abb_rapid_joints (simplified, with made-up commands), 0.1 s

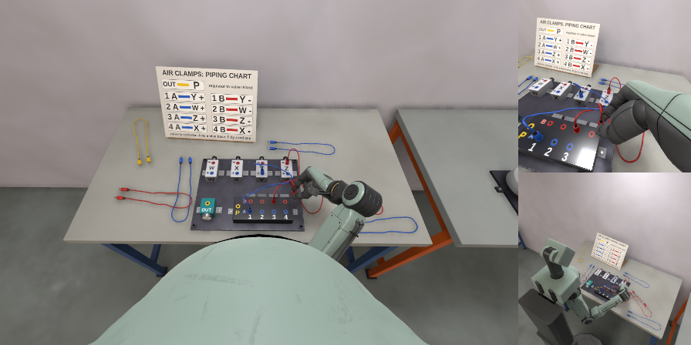R joints 41 4 120 42 -102 -7, 486 -125 121, 1 50 -87, 99 -9 -4, 0, tips 20 44 149, 22 71 151, 8 54 76, -13 52 67. Torso joints 702. Base. Head 0 56. Camera 101 0 810, 56 0 -83, 0 -100 0
MoveAbsJ [41.2,4.2,120.3,42.2,-102.2,-7.4], v10, fine, tool0;
g_MoveTo 0.0;
Set_thumb [19.7,43.7,148.7];
Set_index [21.5,71.2,151.3];
Set_middle [8.2,54.1,75.8];
Set_ring [-13.5,52.1,67.4];
Set_torso [702.3];
Set_base [0.0,0.0,0.0];
Set_head [0.1,56.0];

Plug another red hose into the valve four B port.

g_MoveTo 0.2;
Set_thumb [20.5,53.8,145.8];
Set_index [23.2,59.8,148.0];
Set_middle [8.2,53.4,76.5];
Set_ring [-13.4,52.2,67.4];
Set_base [-0.1,0.0,0.0];
